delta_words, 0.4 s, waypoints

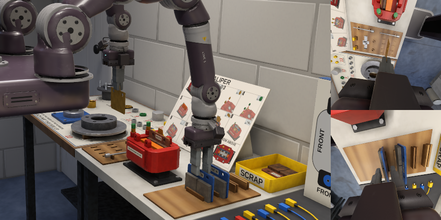R 119 479 1214, 1 100 0, 84 -1 54, 28. L -146 320 1538, 0 100 0, -84 0 -54, 1. Base. Camera 557, 1 25 97, 100 -4 0

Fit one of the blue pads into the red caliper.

R down 11 tipaway 0 L right 0 close 1 B500500500
